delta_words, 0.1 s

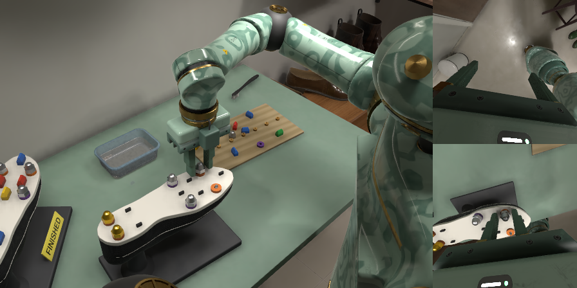R -20 602 627, 1 100 -1, 82 0 57, 30. L 42 487 -128, 0 100 0, 23 0 97, 110. Base. Camera 787, 1 66 75, 100 -2 0

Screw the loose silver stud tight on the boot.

R up 1 ccw 28 tipleft 1 L right 0 B500500500
